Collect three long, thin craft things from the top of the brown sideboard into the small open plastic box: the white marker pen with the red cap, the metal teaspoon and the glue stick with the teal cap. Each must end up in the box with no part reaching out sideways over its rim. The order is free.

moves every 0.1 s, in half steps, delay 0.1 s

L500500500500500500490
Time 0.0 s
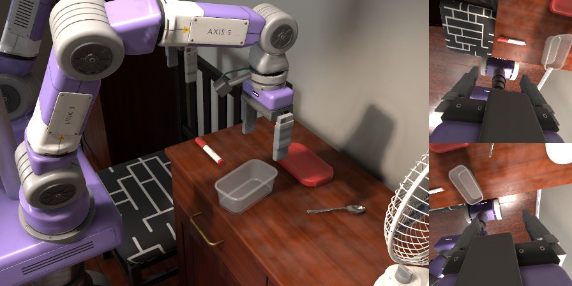C535 R523635438500600500548500413094e452568412 L479640526500600500548500413094e405569528

L510504507501500499500
L526510517503500494460
L554522533507502487460
L583532553508502480460
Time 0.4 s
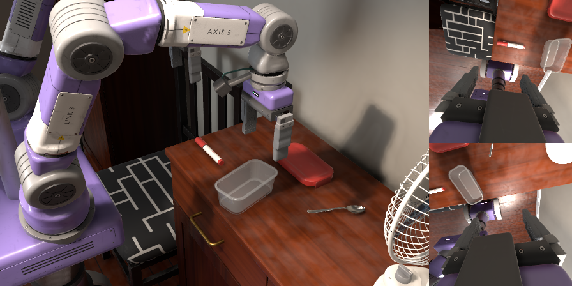C535 R523635438500600500548500413094e452568412 L483642528503600502548500412094e407569528

L604538565511504477500
L613540571512504473500
L617538572514504472500
L616536573515504470472
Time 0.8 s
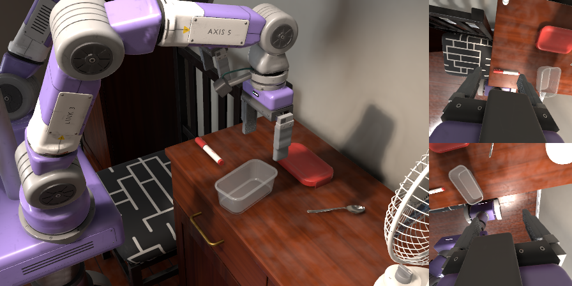C535 R523635438500600500548500413094e452568412 L505650542520598509546499411073e419576530

L617536572515502470500
L617538572514502472500
L611540569514504474500
L604546565514504474500
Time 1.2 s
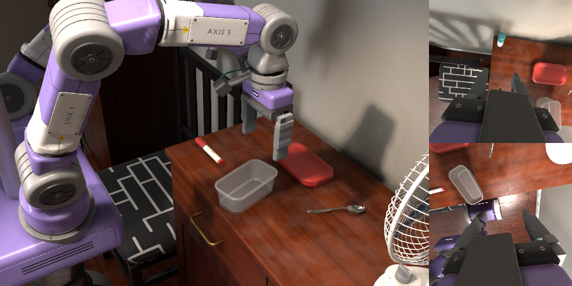C535 R523635438500600500548500413094e452568412 L530658558539590518544499410052e433589533

L591550555511502477500
L573552543508502483500
L548544528505502489500
L524532515504500493500
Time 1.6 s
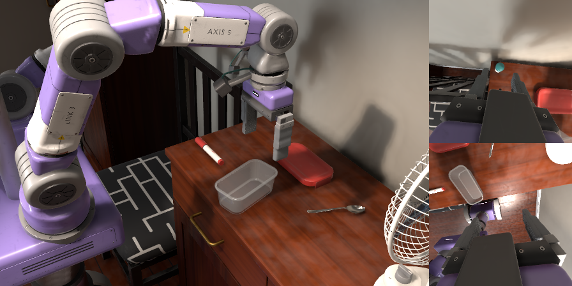C535 R523635438500600500548500413094e452568412 L547669568551583523542500409052e445608535

L511516505
hold
hold
hold
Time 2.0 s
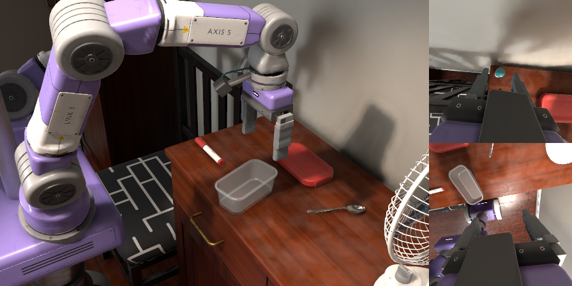C535 R523635438500600500548500413094e452568412 L550672569552582524542500409052e447613535

L500500500
L503508500
L509520503500500500497
L513532504
L514542505
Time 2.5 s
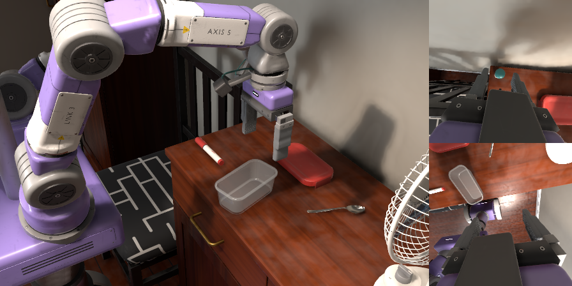C535 R523635438500600500548500413094e452568412 L551675570553582524542500409052e448615535

L513540507
L511534505
L509522503500500500495
L504514501
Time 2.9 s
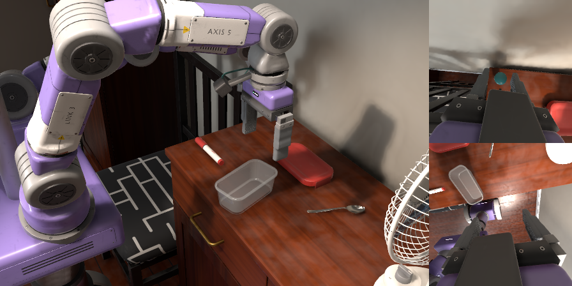C535 R523635438500600500548500413094e452568412 L553683571552582524542500409044e451625535

hold
hold
L500500500500500500460
L500500500500500500460
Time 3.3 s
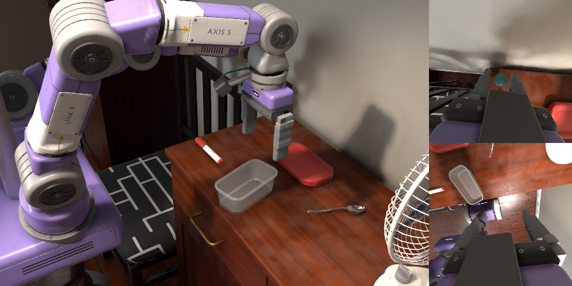C535 R523635438500600500548500413094e452568412 L554684571552582524542500409037e452628535

L500500500500500500470
hold
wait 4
L500492500
L500482500
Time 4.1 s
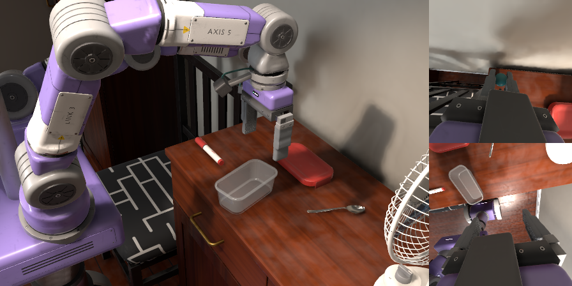C535 R523635438500600500548500413094e452568412 L554684571552582524542500409024e452628535

L499462496
L497448486500502500500
L488446463500508503500
L478456437499514504500
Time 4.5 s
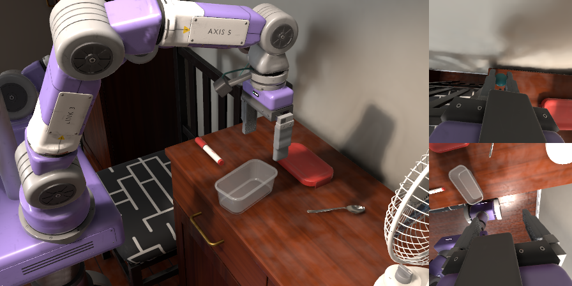C535 R523635438500600500548500413094e452568412 L553675569553582524541500409024e451623534

L469470411499520504500
L462484393499524504500
L460490386499524504500
L459490385499524504500
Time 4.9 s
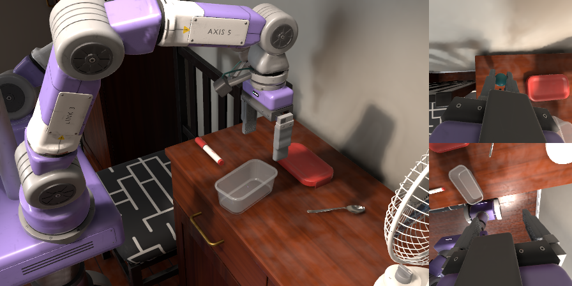C535 R523635438500600500548500413094e453568412 L546669549553583515526501404024e444603532

L459490385499526504500
L459488385499526501500
L460488386499526501500
L460488386499526501500
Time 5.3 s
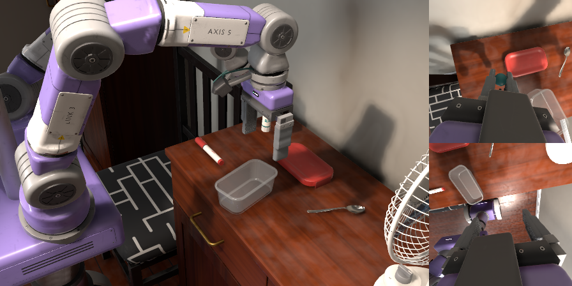C535 R523635438500600500548500413094e453568412 L537667524554584505508500400023e437590525

L460488386499526501500
L460488386500524500500
L460488386499524499500e481476476
L460488386499526499500
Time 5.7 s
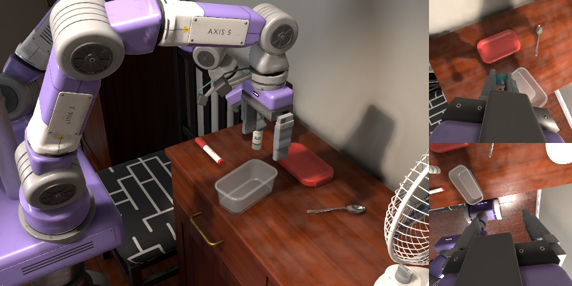C535 R523635438500600500548500413094e453568412 L528664499554584494489500401023e432582519

L460490389499526499500
L463494392499524496500
L466500403499520496500
L471506416500518497500
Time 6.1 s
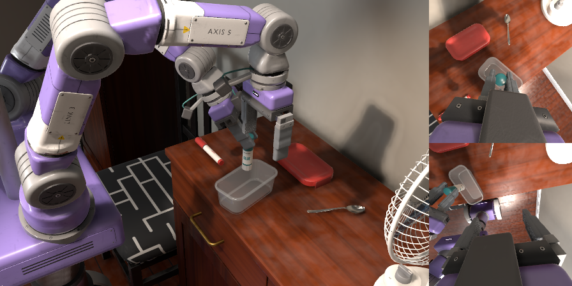C535 R523635438500600500548500413094e453568412 L520663475554583483471500404023e429578513

L478508439500514497500
L485506461499508499500
L493502482499504499500
L498500493
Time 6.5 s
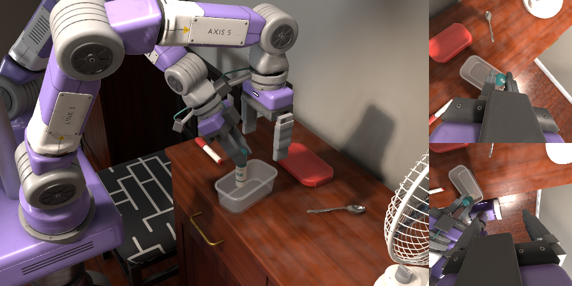C535 R523635438500600500548500413094e452568412 L516664464554582479463500407023e428577507

hold
hold
L499510501
L499524501
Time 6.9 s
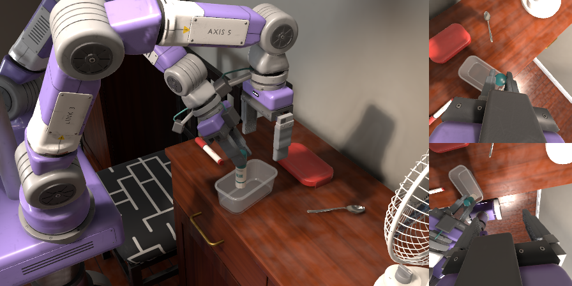C535 R523635438500600500548500413094e452568412 L516664463554581478462500407023e428577506

L499540501
L500552503
L500552500
L500546500
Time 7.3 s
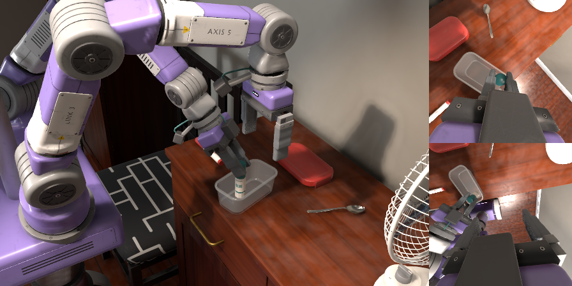C535 R523635438500600500548500413094e452568412 L515673464554582478462500407023e430579504

L500538500
L500530500
L500520500
L499512501500500500512
